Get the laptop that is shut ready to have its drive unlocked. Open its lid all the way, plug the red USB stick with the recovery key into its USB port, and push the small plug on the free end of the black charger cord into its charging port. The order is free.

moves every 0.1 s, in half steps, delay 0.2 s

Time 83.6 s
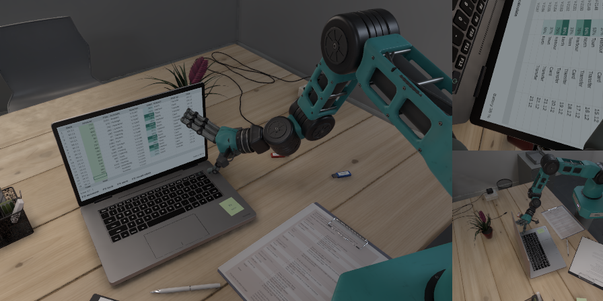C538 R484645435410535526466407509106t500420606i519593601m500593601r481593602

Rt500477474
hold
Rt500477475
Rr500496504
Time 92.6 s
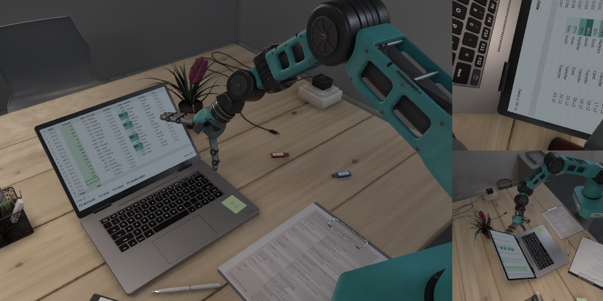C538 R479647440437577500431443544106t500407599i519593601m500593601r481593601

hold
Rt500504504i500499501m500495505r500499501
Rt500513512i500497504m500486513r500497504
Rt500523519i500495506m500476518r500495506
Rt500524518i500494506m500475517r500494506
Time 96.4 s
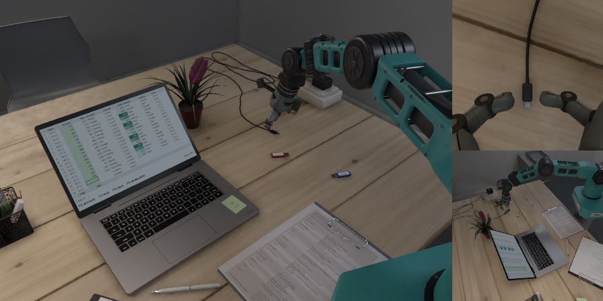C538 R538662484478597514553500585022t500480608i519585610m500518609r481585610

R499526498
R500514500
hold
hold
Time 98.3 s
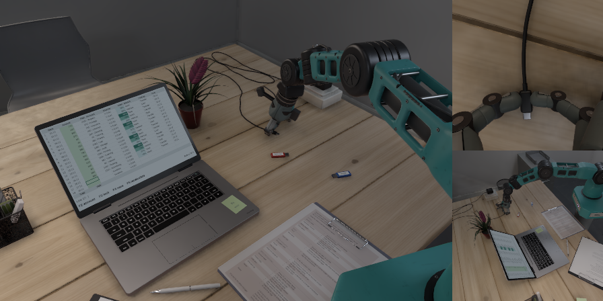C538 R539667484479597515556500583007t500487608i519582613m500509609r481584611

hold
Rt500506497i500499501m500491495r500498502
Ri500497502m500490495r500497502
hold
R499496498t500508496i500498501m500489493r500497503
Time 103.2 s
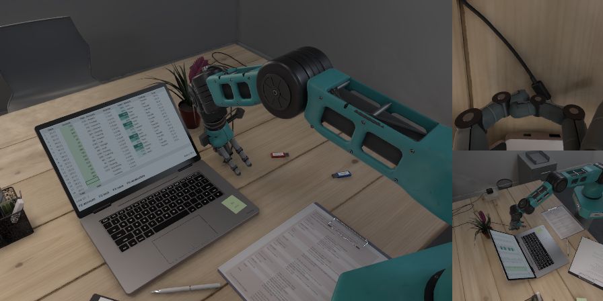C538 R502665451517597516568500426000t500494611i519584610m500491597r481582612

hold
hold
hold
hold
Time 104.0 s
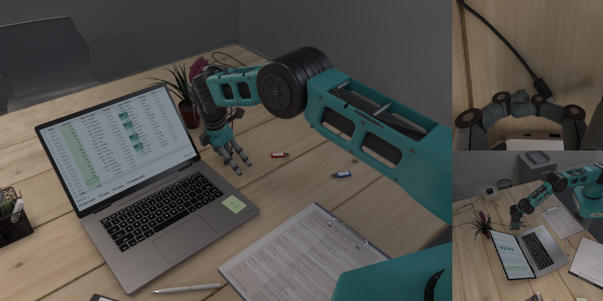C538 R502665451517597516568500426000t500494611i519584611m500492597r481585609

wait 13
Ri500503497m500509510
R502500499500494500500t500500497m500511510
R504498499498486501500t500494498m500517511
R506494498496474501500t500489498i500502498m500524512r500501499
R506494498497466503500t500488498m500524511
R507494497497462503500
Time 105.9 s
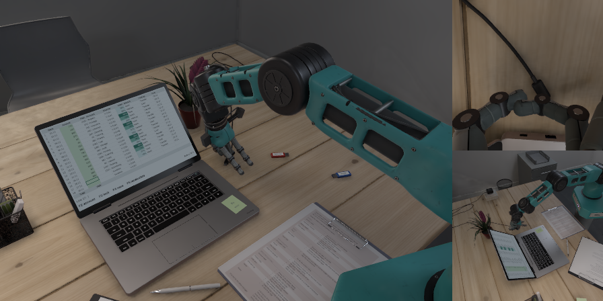C538 R502664451514598516577499437005t500487610i519583611m500507606r481586609

R509498496494460502500t500495499i500502498
R510500498494462502500
R508502499497466503500t500499499m500501500
R506502498497474503500i500502498
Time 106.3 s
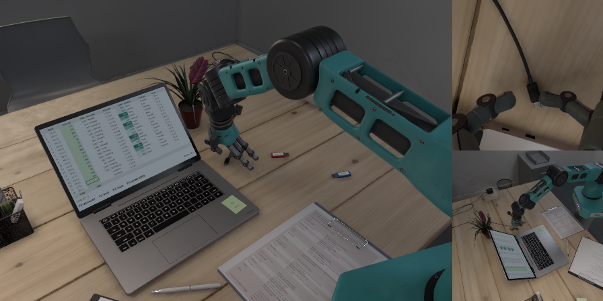C538 R504664450507598516592499462022t500481608i519582612m500518609r481585609

R504502499496482501500
Ri500504496
R500502500500498500500
R500500500
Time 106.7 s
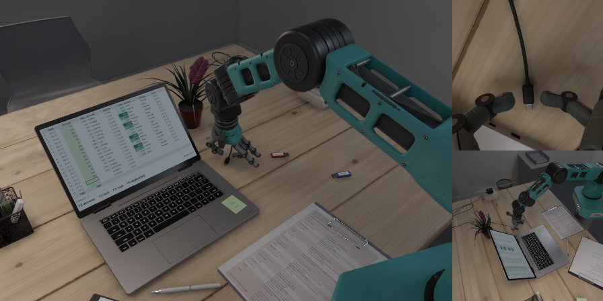C538 R505664450504599515596500472023t500480608i519582612m500518609r481585610

hold
R500500500
R499510498
R497518497
R497518499
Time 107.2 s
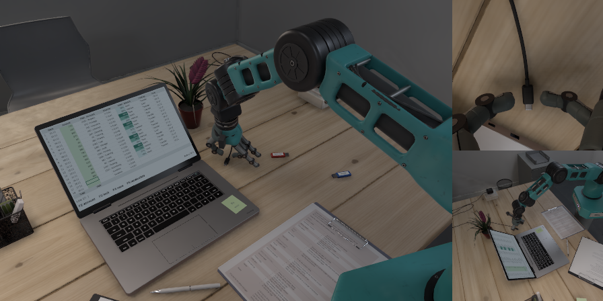C538 R505666450505599515596500472023t500480608i519582612m500518609r481585610

R500514500
R502508499
hold
hold
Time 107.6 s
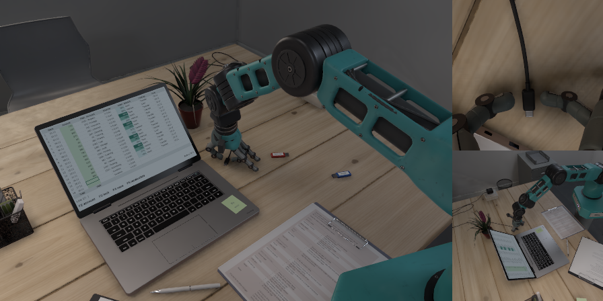C538 R505668450505599515596500472023t500480608i519582612m500518609r481585609

Rt500502500m500498500
Rt500505500m500495500
hold
Rt500504500m500495500
Rt500503500m500495500
Rt500503500m500495500
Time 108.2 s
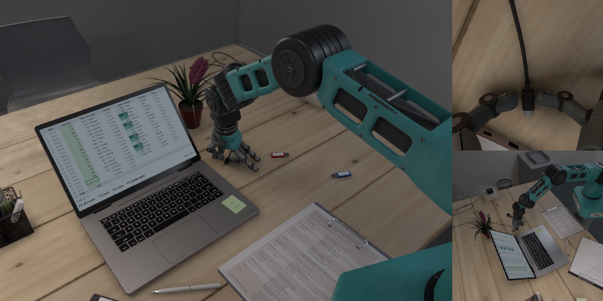C538 R505668450505599515596500472013t500485608i519582612m500513609r481585609

Rt500503500m500495500
Rt500504500m500495500
Rt500502498i500504497m500495497r500500499
Ri500503498r500499500
Rt500504497i500501499m500493496r500499501
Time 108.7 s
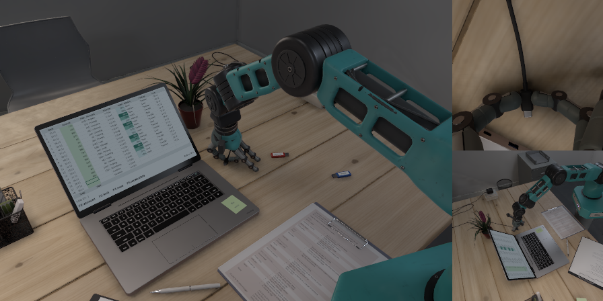C538 R505668450505599515596500472008t500487609i519582612m500509610r481585609

Rt500504498m500494497
Rr500499501
Rt500505498m500493497
Ri500501499m500492496r500498502
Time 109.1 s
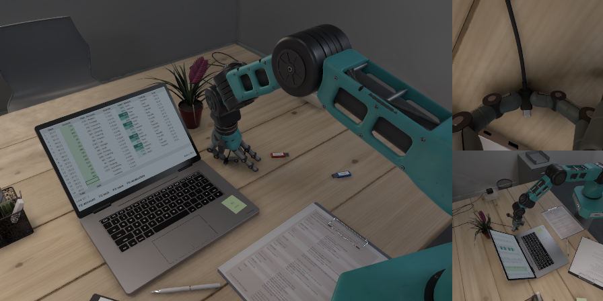C538 R505668450505599515596500472007t500487608i519582613m500509609r481584610

hold
Rt500506497i500500499m500490495r500497502
Rt500507496m500489494
hold
R498494501t500508496i500502498m500488493r500495504
R500486500t500508495m500487492
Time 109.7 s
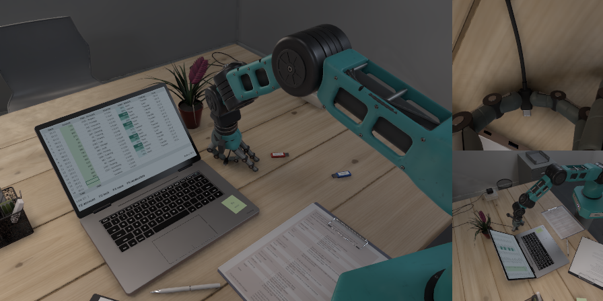C538 R505668450505599515596500472007t500487608i519578615m500509609r481583611

R500488500t500509495i500502498m500486491r500495504
Rt500510494m500485490r500496503
hold
Rt500511493i500503498m500484489r500497502
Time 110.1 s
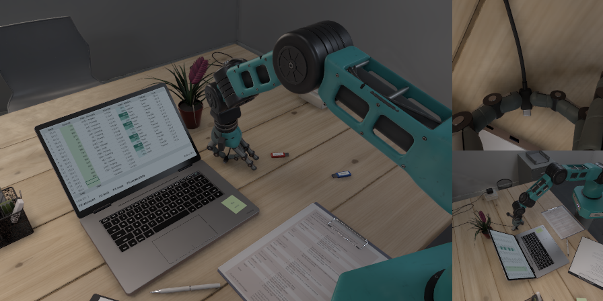C538 R505666450505599515596500472007t500487608i519576617m500509609r481578615

Ri500506495m500483489r500506496
Ri500507494r500511491
Ri500507494
hold
Ri500507495
Ri500506494
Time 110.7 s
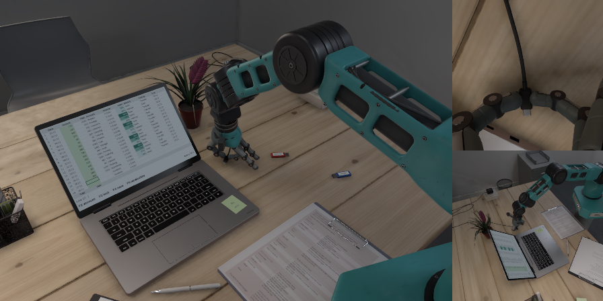C538 R505666450505599515596500472007t500487608i519580614m500509610r481587608

Ri500506495
hold
hold
hold
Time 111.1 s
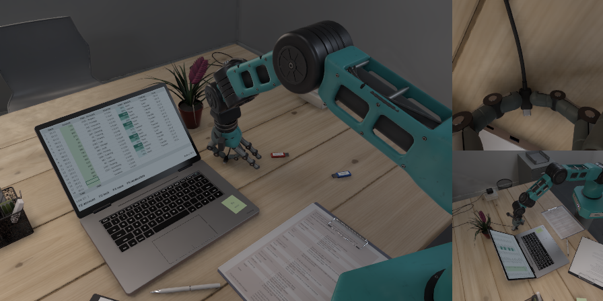C538 R505666450505599515596500472007t500487608i519587608m500509610r481587607

R498500501500506500500
R496500501500514500500
R492502501500522500500
R490502502500530500500
R490502502500534500500
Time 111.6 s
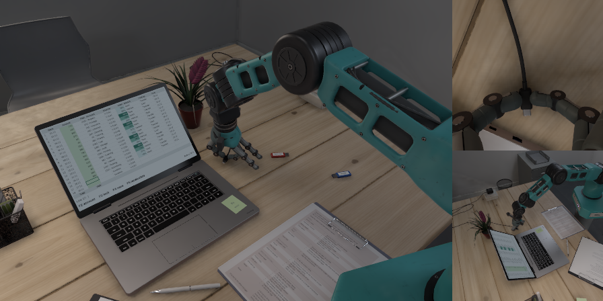C538 R504666450506599515594500465007t500487608i519587607m500509610r481587607

R490500502500534500500
R487502501498534501500
R487502501498534501500
R487502499500528500500
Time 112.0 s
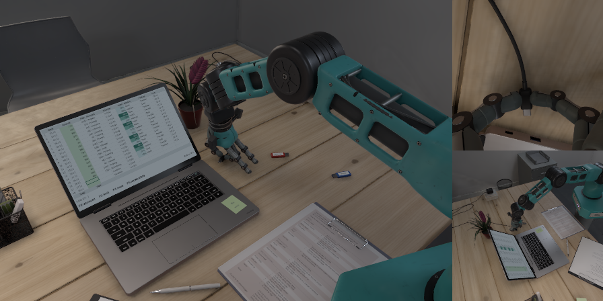C538 R502666450509599513582500443007t500487608i519587607m500509610r481587607

R485502495500522500500
R486504491500512500500
R487504488
R491502493
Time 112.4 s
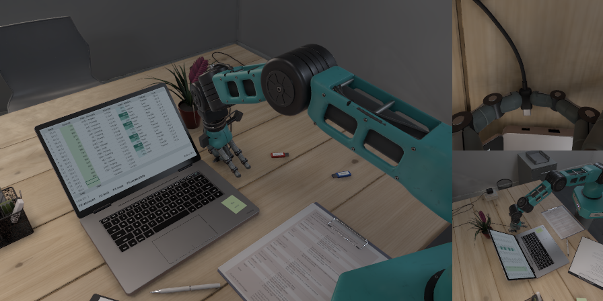C538 R499667449511599510569500428007t500487608i519587607m500509610r481587607

hold
hold
hold
R497500497499502503500
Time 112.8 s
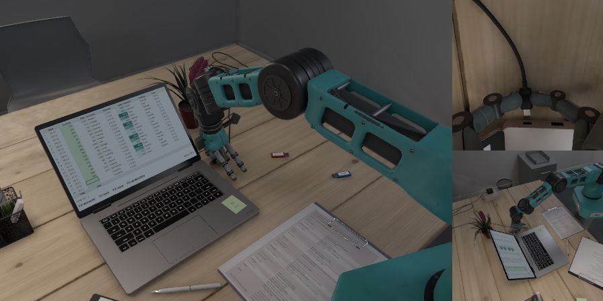C538 R497667448511599510569500428007t500487608i519587607m500509610r481587607

R493500494
R493498494499502503500
R493498494
R497500497498502501500
hold
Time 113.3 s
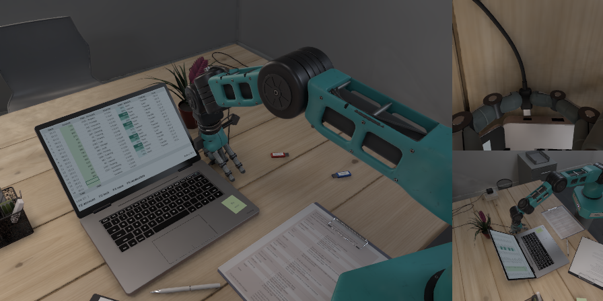C538 R496667447510599509568500426007t500487608i519587607m500509610r481587607

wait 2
R499500498
hold
R497500497
R497500497
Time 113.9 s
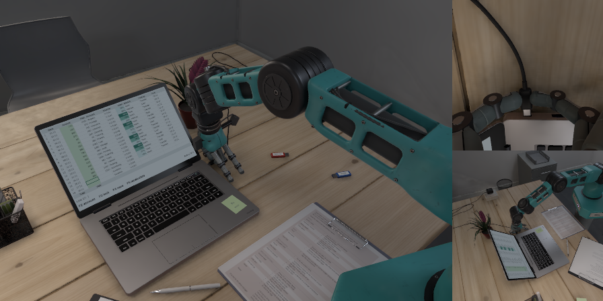C538 R496667447510599509567500426007t500487608i519587607m500509610r481587607

R496502495
hold
R497500497
hold
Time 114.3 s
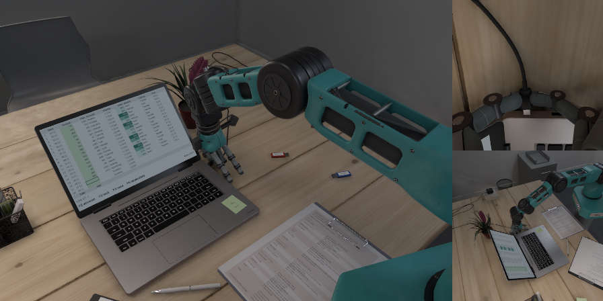C538 R495667446510599509567500426006t500487608i519587607m500508610r481587607

hold
R497500497499498498500
R494500496497500497500
R493500494497500497500
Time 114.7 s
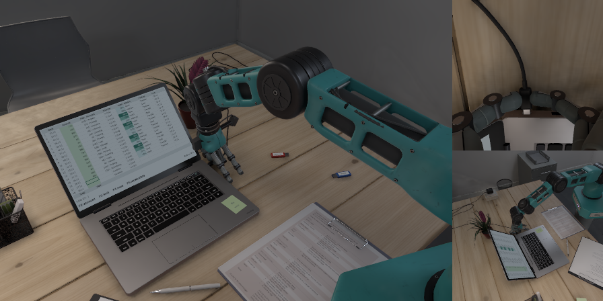C538 R495667446510599508567499426006t500487608i519587607m500508610r481587607

R492500495497498497500
hold
hold
R499500496500502500500r500501499
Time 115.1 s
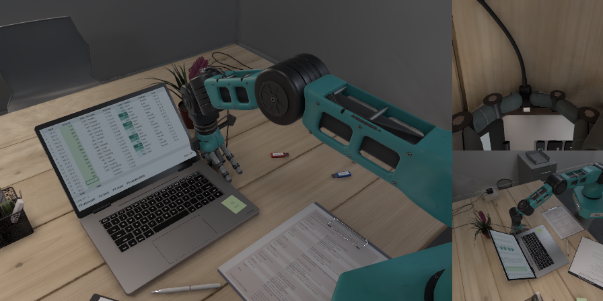C538 R494667446512599506568497427006t500487608i519587607m500509610r481587607

hold
hold
R497502499500498500500t500508495m500487492
R498502501500494500500t500503499m500495498
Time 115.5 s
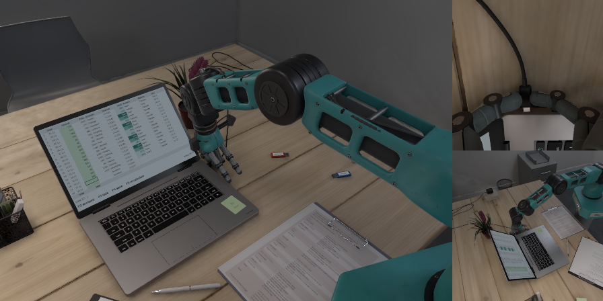C538 R494667445512599506568497427006t500487608i519587607m500509610r481588607

Rt500499500m500500501r500499500
Rm500501500r500499501
Rt500498500
Rm500502500
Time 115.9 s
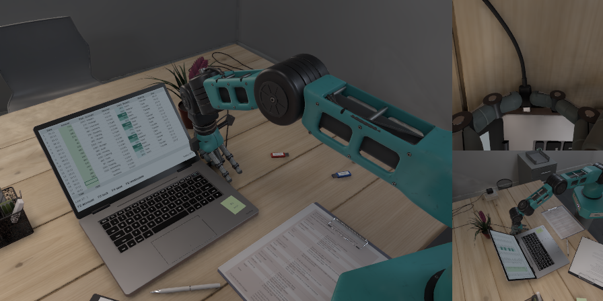C538 R494667445512599507570497429007t500487608i519587607m500509610r481587607

R500500500t500496500m500504500
R500498500t500494500m500509500
R501490502i500499501m500507500
R506480504m500504499r500499501
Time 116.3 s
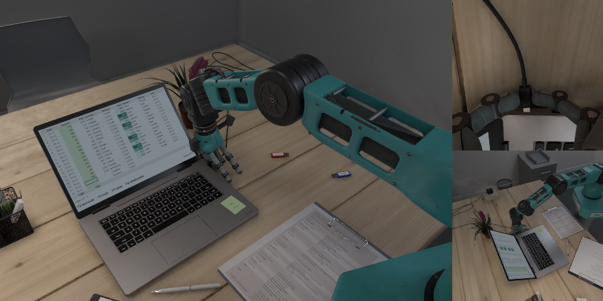C538 R494667445512599507570497428017t500482608i519587607m500514610r481587608

R515470511t500499499
R524462518t500501500
R525464520
R522472517t500501500
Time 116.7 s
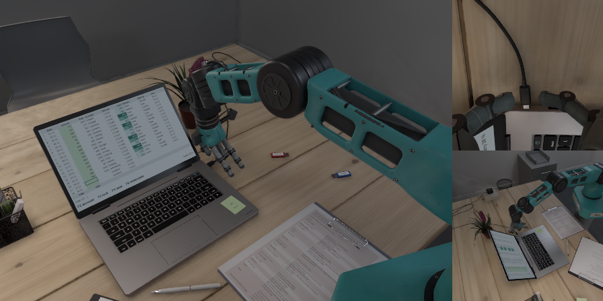C538 R498660448511599507570497428021t500481608i519587608m500517609r481586608

R513484510
hold
hold
hold
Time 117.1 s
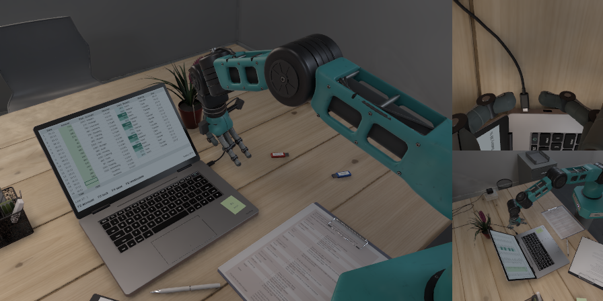C538 R500657450512599507570497428020t500481608i519587608m500517609r481586608

Rt500499502m500502502
Rt500489511m500511510
Rt500473516m500528515
Rt500461512m500535512
Rt500465505m500531505
Rt500479499m500521499
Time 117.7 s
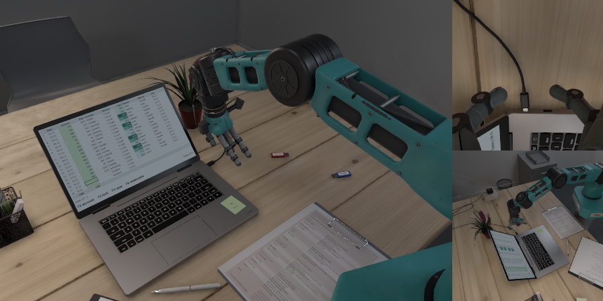C538 R500657450512599507570497428079t500453624i519587608m500547625r481586608

Rt500489497m500511498
hold
Rt500497499
R500500500500496500500t500502500m500496500
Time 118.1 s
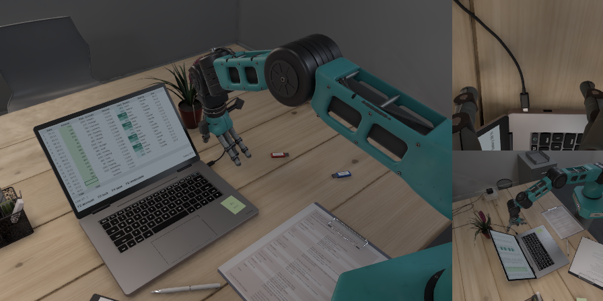C538 R500657450512599507570497428106t500438622i519587608m500562623r481586608

R500498500501486502500t500507500m500492500
R497496499501474504500t500510500m500490500
R497494497502464506500t500511500m500490500
R496496495502456506500t500509500m500490500
